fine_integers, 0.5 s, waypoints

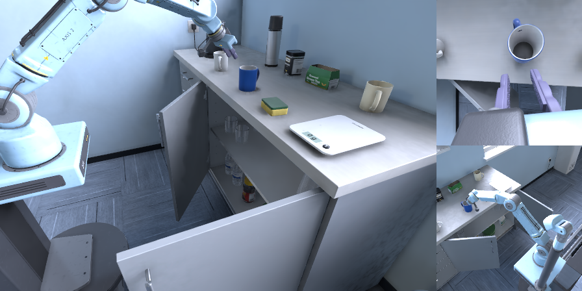R 787 152 1023, 59 12 -80, 20 -98 0, 33. Base. Camera 370 -764 1223, 31 78 -54, 93 -37 -1
78723,15249,102287,-29111,-3012,-9649,3289,0,0,0

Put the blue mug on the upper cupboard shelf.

85224,16639,97709,-27543,-2856,-12955,3290,-3,-3,0
